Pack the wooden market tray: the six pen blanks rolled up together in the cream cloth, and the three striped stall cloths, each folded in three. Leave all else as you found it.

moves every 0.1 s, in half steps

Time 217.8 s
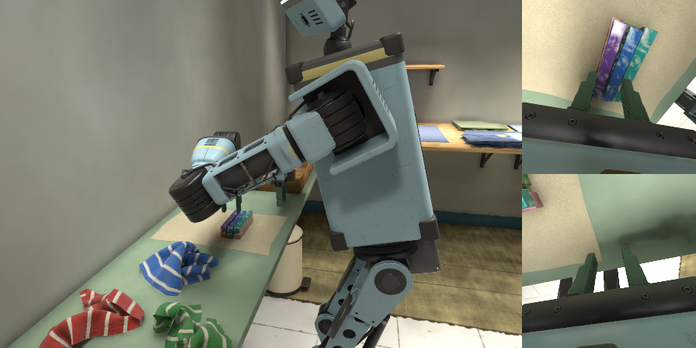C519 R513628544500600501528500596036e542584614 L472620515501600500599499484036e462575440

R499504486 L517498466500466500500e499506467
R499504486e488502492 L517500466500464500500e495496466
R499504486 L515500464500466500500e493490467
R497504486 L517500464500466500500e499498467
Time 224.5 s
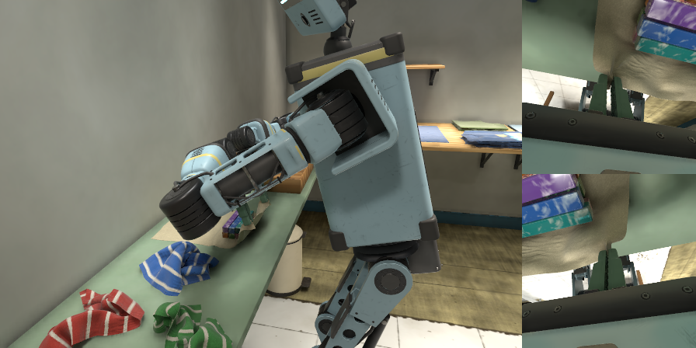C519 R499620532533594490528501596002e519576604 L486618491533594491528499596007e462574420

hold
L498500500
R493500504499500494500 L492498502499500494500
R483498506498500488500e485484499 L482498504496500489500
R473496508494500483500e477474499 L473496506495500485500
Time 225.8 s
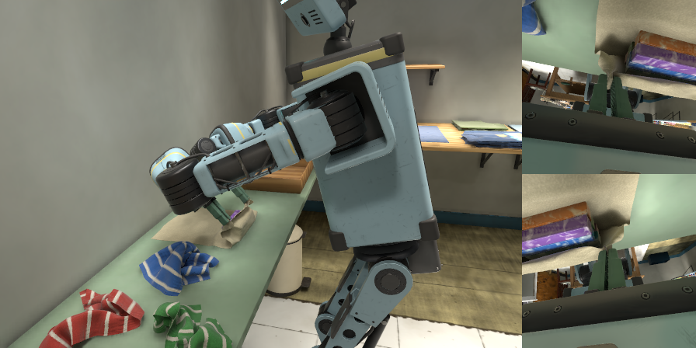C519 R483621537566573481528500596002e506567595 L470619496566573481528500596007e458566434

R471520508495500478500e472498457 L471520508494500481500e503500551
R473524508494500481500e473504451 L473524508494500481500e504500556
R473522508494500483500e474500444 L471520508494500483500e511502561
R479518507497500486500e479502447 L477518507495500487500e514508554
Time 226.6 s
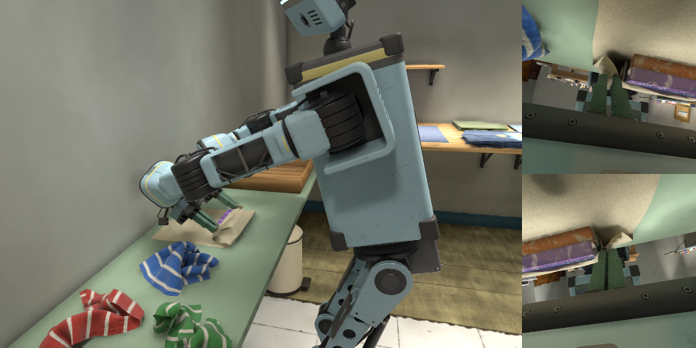C519 R475627540579557477528500596002e498567579 L461626498579557477528500596007e461568452

hold
hold
hold
hold
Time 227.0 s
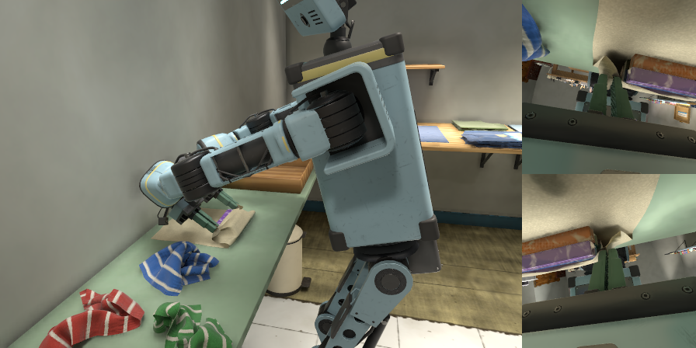C519 R475627540578558477528500596002e498567579 L461626498579558477528500596007e461568452

hold
hold
hold
hold
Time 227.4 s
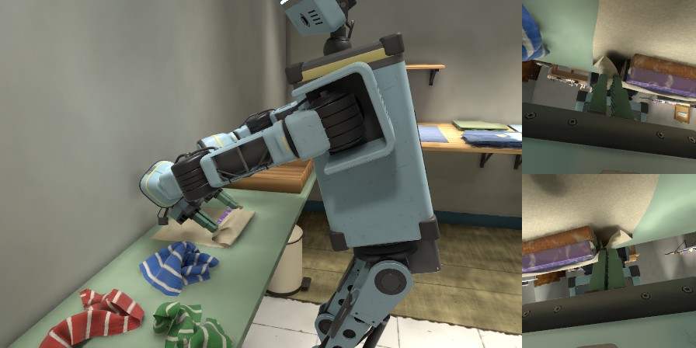C519 R475627540578558477528500596002e498567579 L461626498578558477528500596007e461568452

hold
hold
hold
R499500504500500500514 L497500497500500500512
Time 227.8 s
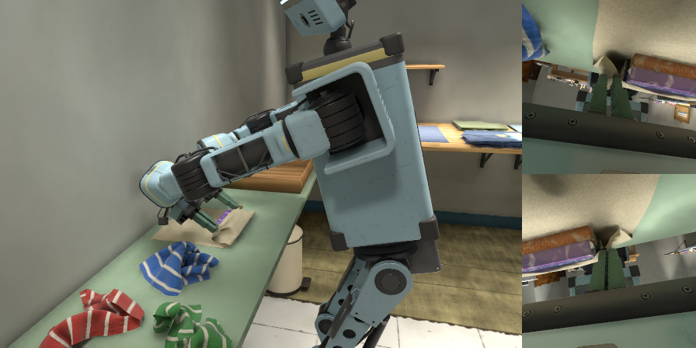C519 R475627540578558477528500596002e498567579 L461626498578558477528500596007e461568452

R498500509500500502500 L496500493500500502500e494490489
R498498511501500504500 L494498491501500504500e491484486
R500498508501500506500 L494498493501500504500e491486488
Le496492493
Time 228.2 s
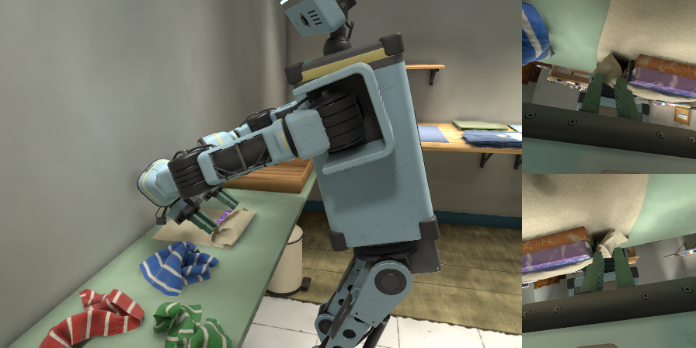C519 R474627542577560477528500596016e499567582 L460625497577560478528500596019e459565449

L498500498500500502500
L498498500
L500500500
hold
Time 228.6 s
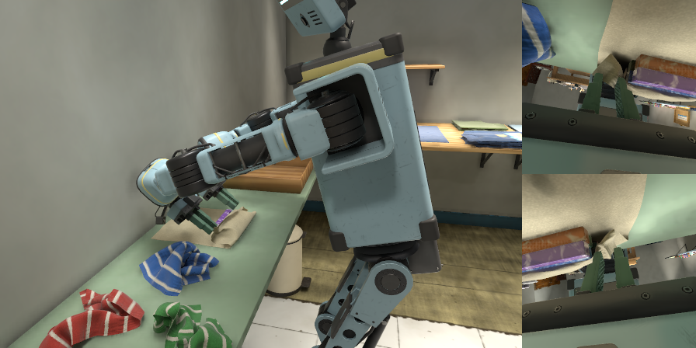C519 R474627542577560477528500596016e499567582 L460625496577560478528500596019e458565449

hold
hold
hold
R498500502
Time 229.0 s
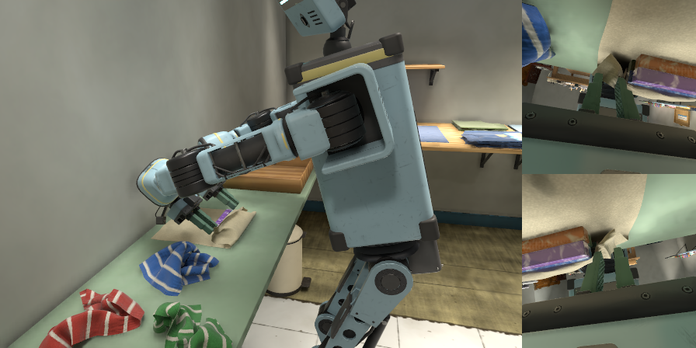C519 R474627542577560477528500596016e499567582 L460625496577560478528500596019e458565449

R493496506504500507500 L492496500504500507500
R486492509506500517500 L484492501505500515500
R478486513507500525500 L474486503507500525500
R475486516508500529500 L470486502509500531500
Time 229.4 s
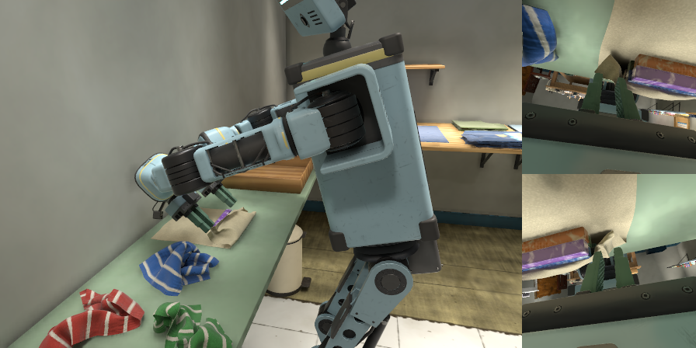C519 R472626544569569480528500596016e499563586 L457624497569569480528500596019e457562445

R474486514509500533500 L470488504511500532500
R475488509509500533500 L475490505511500532500
R475490509509500533500 L477490505509500533500
R476490511509500535500e511470534 L475490505509498533500
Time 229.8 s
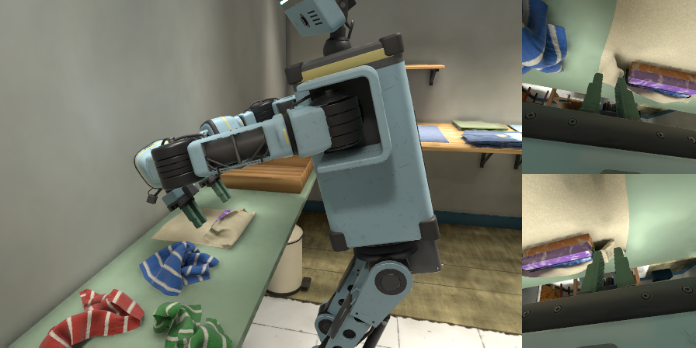C519 R466623546550585486528500596016e501558594 L451621498550586486528500596019e454555437

R476490511509500535500e513470532 L475492505511498532500
R477490509507502531500e512476528 L477490505511500530500
R483492506505502525500e510484520 L480492504507500525500
R489496506506500517500 L486496503504500518500
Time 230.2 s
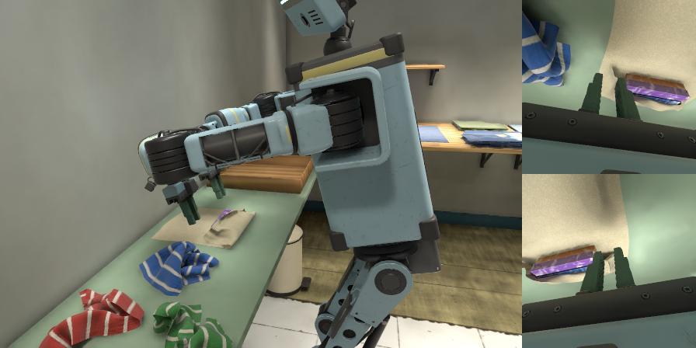C519 R461621548529595491528500596016e504552600 L446619499529595492527499596019e453551431

R493496504 L492496502502500510500
R498500500500500502500
hold
hold
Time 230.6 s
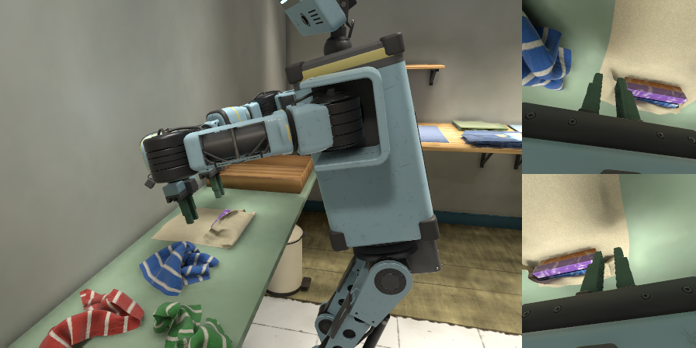C519 R460620549525597492528500596016e504552601 L445619499525597493527500596019e453550431

hold
hold
hold
hold
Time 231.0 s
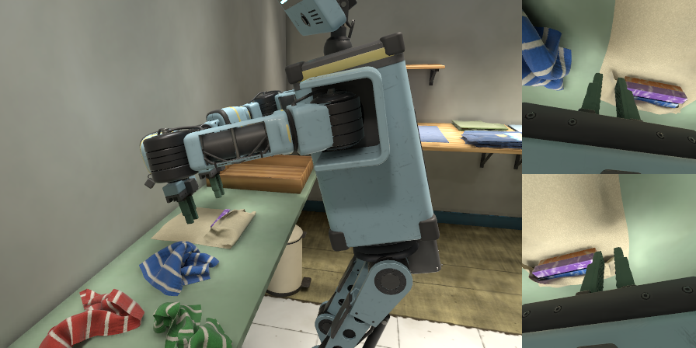C519 R460620549525597492528500596016e504552601 L445619499525597493527500596019e453550431

hold
hold
hold
hold
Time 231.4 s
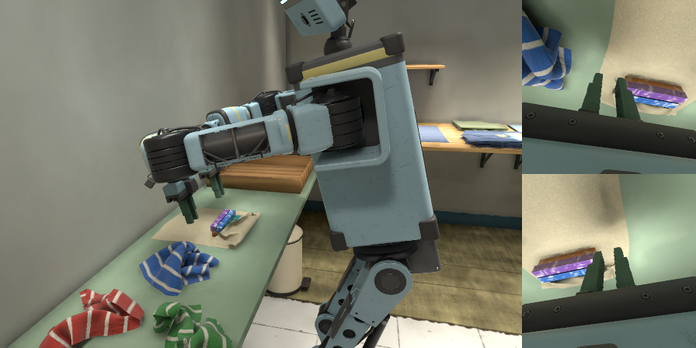C519 R460620549525597492528500596016e504552601 L445619499525597493527500596019e453550431

hold
hold
hold
hold
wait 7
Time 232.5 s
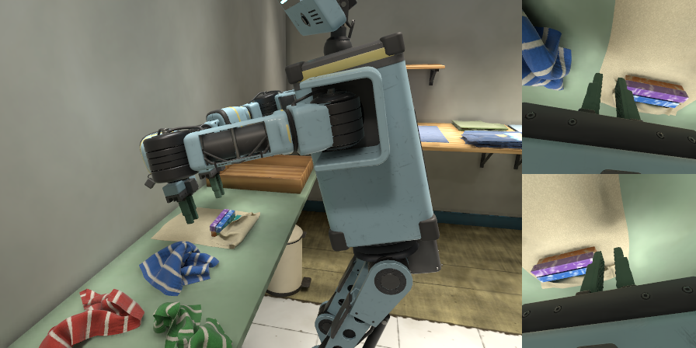C519 R460620549525597492528500596016e504552601 L445619499525597493527500596019e453550431

hold
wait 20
R502500498500500500540
R512498487501500506540 L494498499501500504500
R525498472502500512540 L485498497502500508500
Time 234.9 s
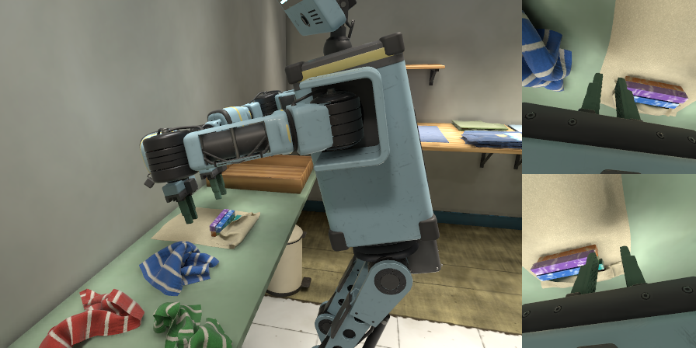C519 R462620547522597493528500596040e505552601 L444619499523597494527500596019e453550430

R536494460505500515540 L478494494504500511500
R544492448506500519537 L474492493505500513500
R549492441507500523500 L472492494505500515500
R549494443505500522500 L472494496503502516500
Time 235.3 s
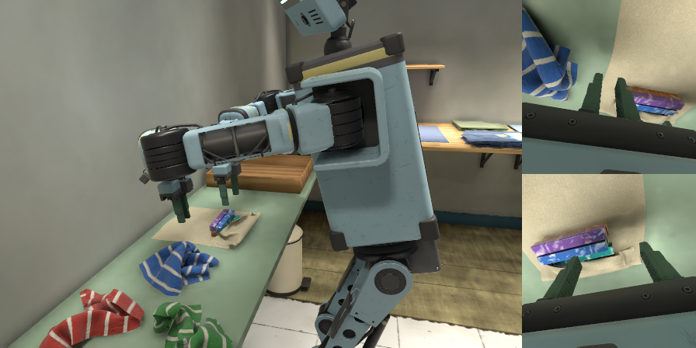C519 R472619535507600498528500596084e505551602 L438617498513599497527500596019e452548427

R551498442503500516500e486500483 L472494494503500516500e497484486
R553504442502500510500e480504474 L472492494505500515500
R553510442 L472492494505500515500
R553514442 L470490494505500515500
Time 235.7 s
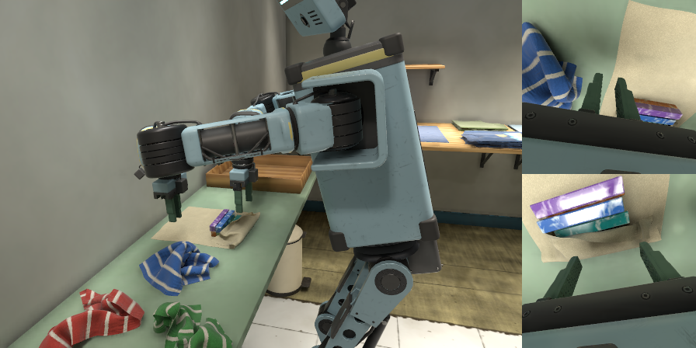C519 R483620522500600499528500596084e502553597 L432615496501600500528500596019e452545424

R550518446 L470490494505500515500
R545528454500500500500 L472492494504500518500
R533548471 L472492494503500516500
R519564486 L472492496505500515500
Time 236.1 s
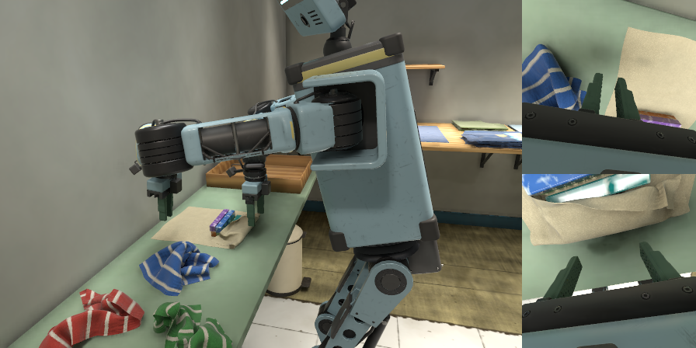C519 R492629513500600500528500596084e499560589 L425613495489599504528500596019e452544421

R509558496e507528492 L479494496504500511500
R502540500 L485496497502500508500
R498520500 L491498498
L498500498500500502500
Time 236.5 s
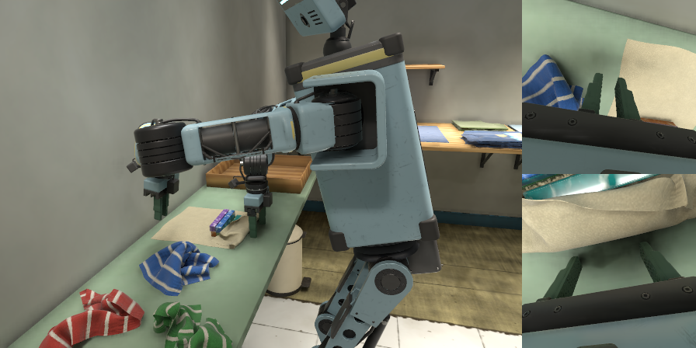C519 R492636513500600500528500596084e500564588 L422613494484599505528500596019e452543419

L500500500
hold
hold
R494500501
R488498502
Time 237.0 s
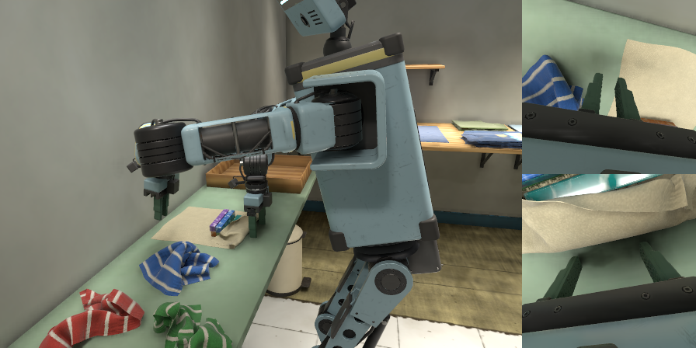C519 R492636513500600500528500596084e501564588 L422613494483598505528500596019e452543419

R483496506
R479496507
R477494507
R479490507
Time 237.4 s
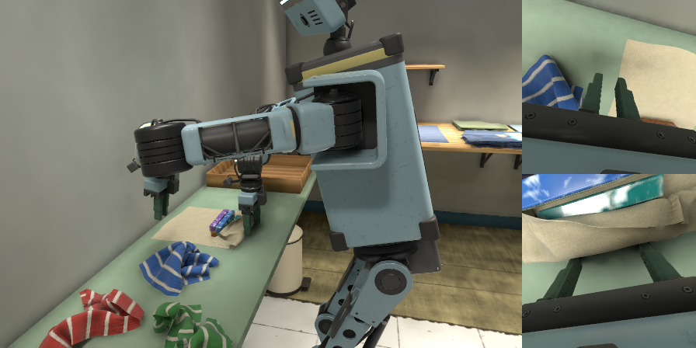C519 R487635515500600500528500596084e500563589 L422613494483598505528500596019e452543419

R479488507
R478486505
R480484504
R483484506
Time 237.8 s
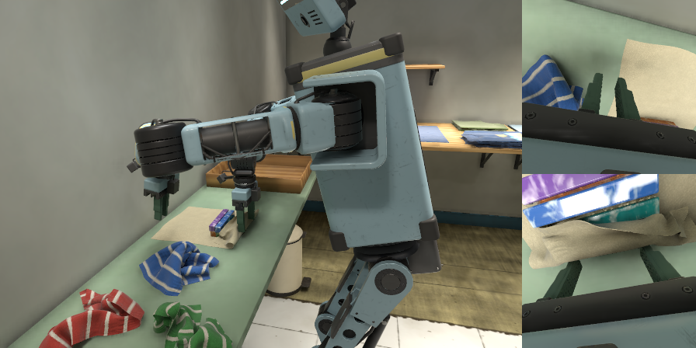C519 R483632516500600500528500596084e500561589 L423613494483598505528500596019e452543419

R483484506
R483484506
R481486506
R481488506
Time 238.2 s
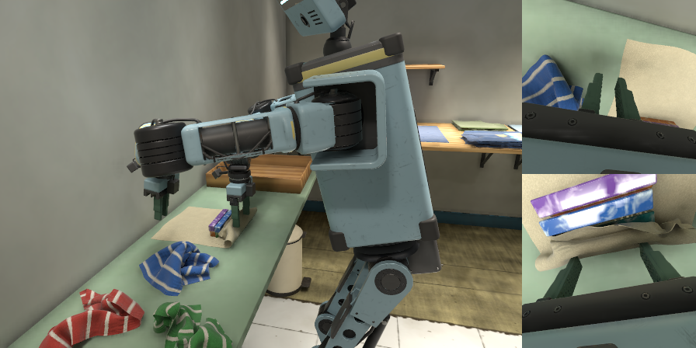C519 R479628517500600500528500596084e499559590 L423613494483598505528500596019e452543419

R484490503e496486499
R488494502
hold
hold
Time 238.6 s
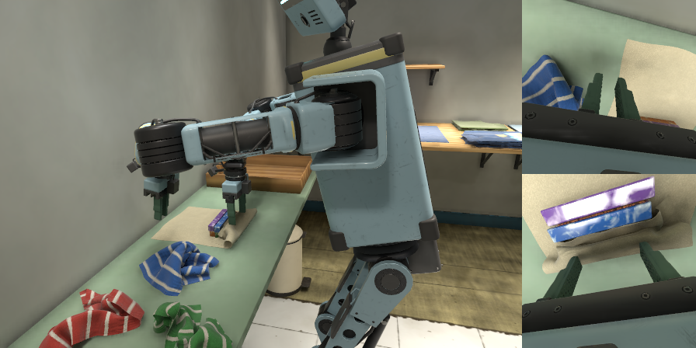C519 R476627518500600500528500596084e499557590 L422613494483598505528500596019e453543419

hold
hold
hold
hold
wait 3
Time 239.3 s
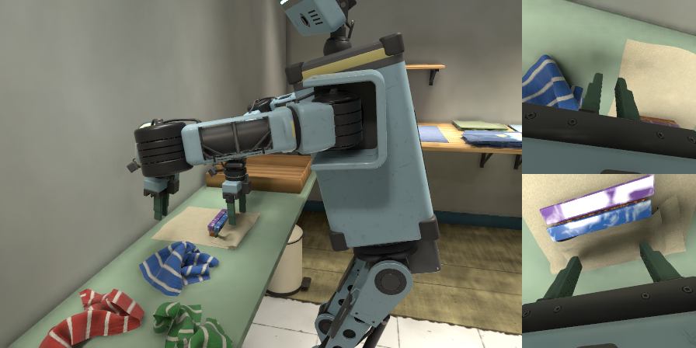C519 R476627518500600500528500596084e499557590 L423613494483598505528500596019e453543419

R494500501500500500460
R488498502500500500460
R485496505500500500460
R483496506
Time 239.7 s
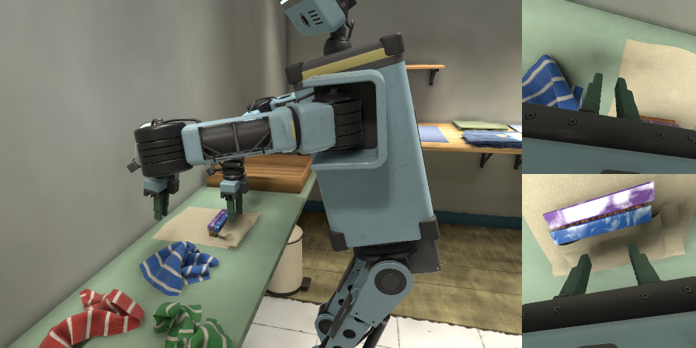C519 R474627518500600500528500596047e499556590 L422613494483598505528500596019e453543419

R483504506
R484512503
R490518502
R496518501
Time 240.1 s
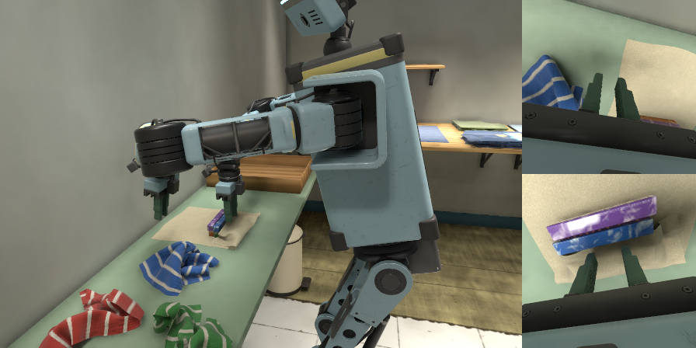C519 R471629519500600500528500596036e499557589 L422613494483598505528500596019e453543419

R498516500
R500512500
hold
hold
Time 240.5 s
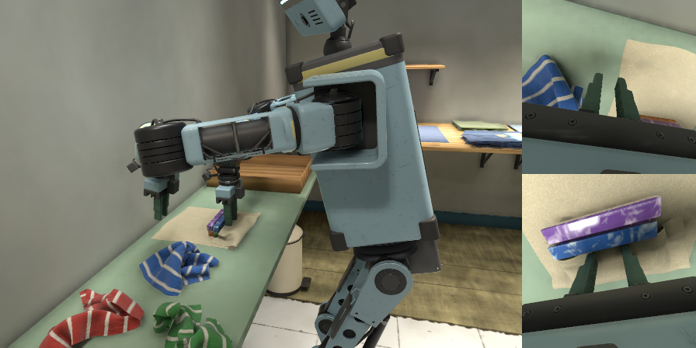C519 R471631519500600500528500596036e499559589 L422613494483598505528500596019e453543419

hold
hold
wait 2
R500502500
R500504500
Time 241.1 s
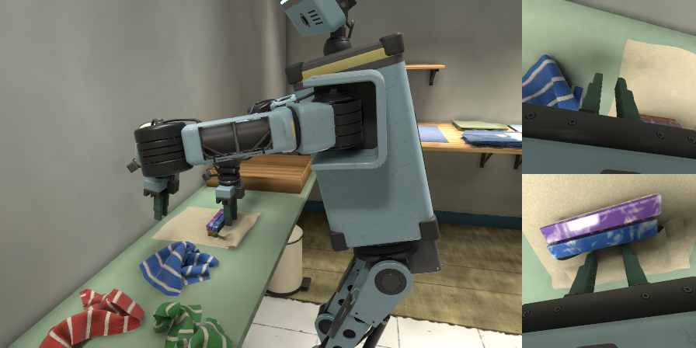C519 R471632519500600500528500596036e499559589 L422613494483598505528500596019e453543419

R500506500
R500506500
R500506500
R500500500
hold
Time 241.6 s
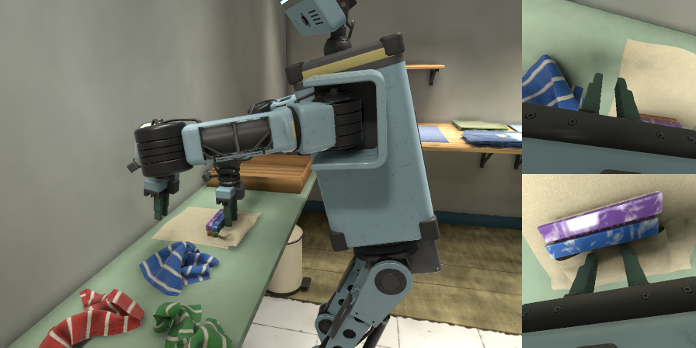C519 R471632519500600500528500596036e499559589 L423613494483598505528500596019e453543419

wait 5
R500502500
R500504500
R500506500
hold
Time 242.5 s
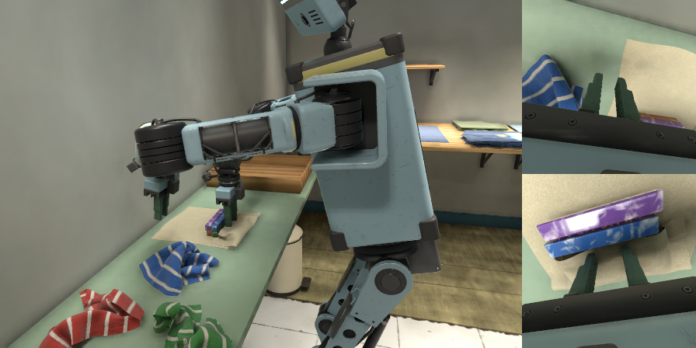C519 R471632519500600500528500596036e499559589 L423613494483598505528500596019e453543419

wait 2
R500504500500500500490
R500504500500500500490
R500504500498500500490
R500504498498500500490
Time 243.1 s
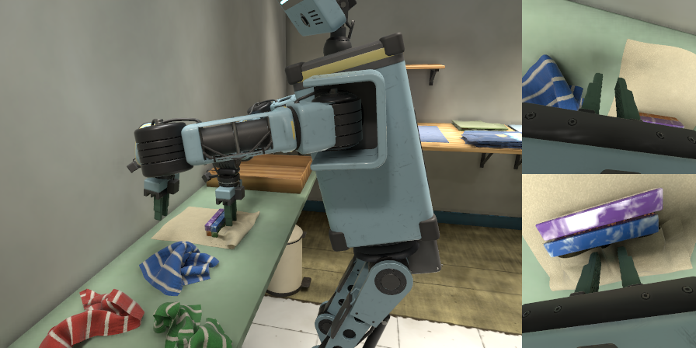C519 R471632519500600500528500596026e499559589 L423613494483598505528500596019e453543419

R500504498500500500490
R500504500500500500492
R500504500498500500492
hold
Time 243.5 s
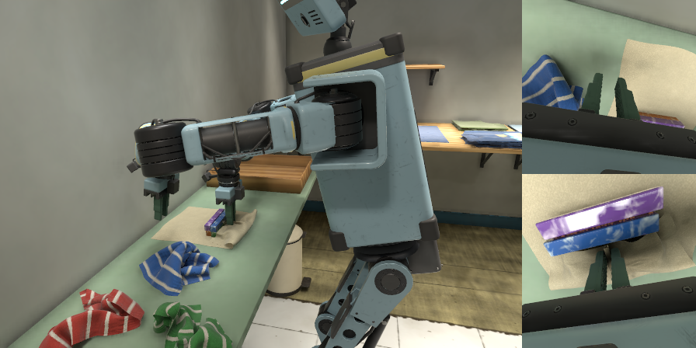C519 R471632519500600500528500596009e499559589 L423613494483598505528500596019e453543419

R500504500500500500500
hold
hold
hold
hold
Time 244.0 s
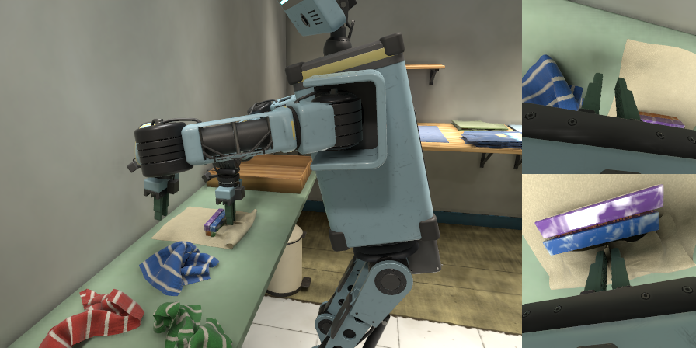C519 R471632519500600500528500596009e499559589 L423613494483598505528500596019e453543419

hold
hold
R500506500
hold
R500504500
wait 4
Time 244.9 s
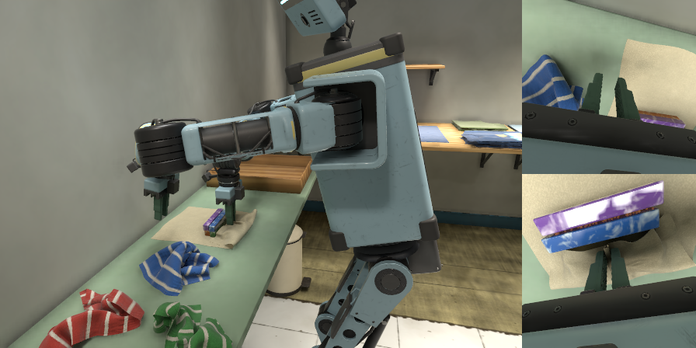C519 R471632519500600500528500596009e499559589 L423613494483598505528500596019e453543419

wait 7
R500506500
hold
R500504500
hold
hold
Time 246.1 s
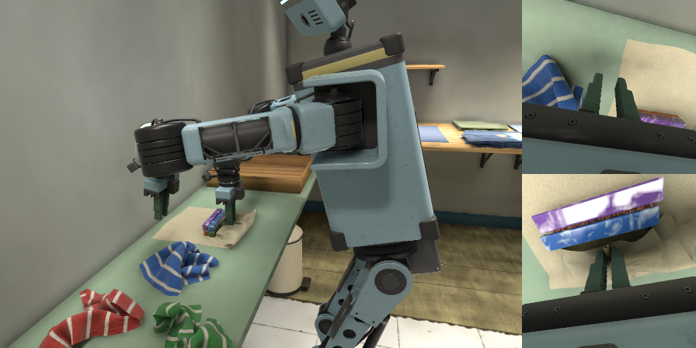C519 R471632519500600500528500596009e499559589 L423613494483598505528500596019e453543419

hold
hold
hold
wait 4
R500506500
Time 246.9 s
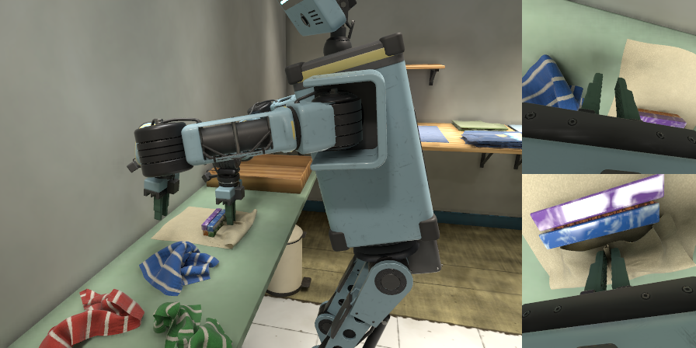C519 R471632519500600500528500596009e499559589 L423613494483598505528500596019e453543419

hold
R500504500
hold
hold
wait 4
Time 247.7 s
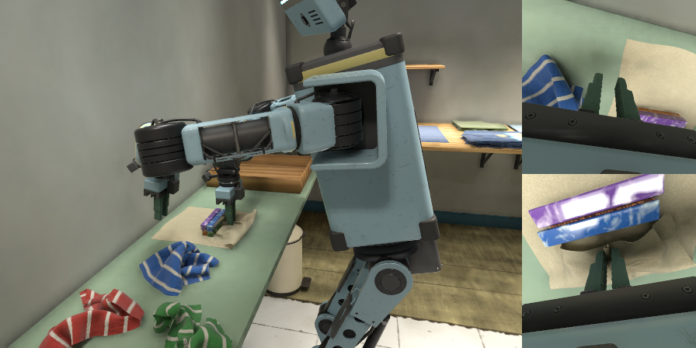C519 R471632519500600500528500596009e499559589 L423613494483598505528500596019e453543419

hold
hold
R500506500
hold
R500504500
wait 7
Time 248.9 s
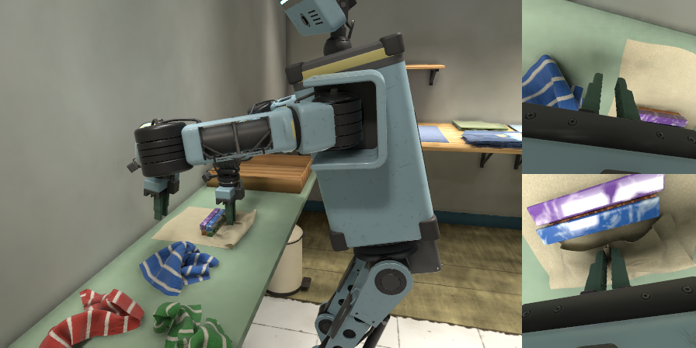C519 R471632519500600500528500596009e499559589 L423613494483598505528500596019e453543419

hold
R502500500
R502494500
R500484500
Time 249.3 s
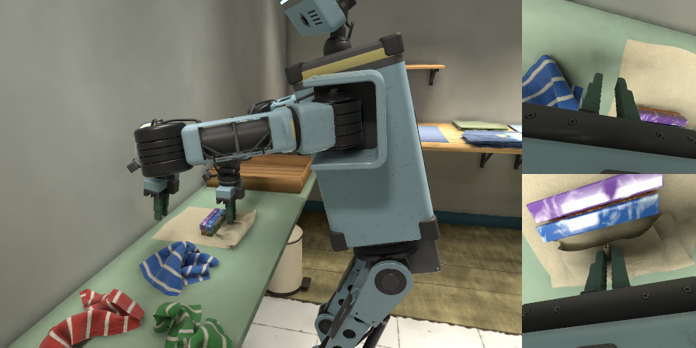C519 R471631519500600500528500596009e499559589 L422613494483598505528500596019e453543419

R500478500
R502478500
R502478500
R500484500
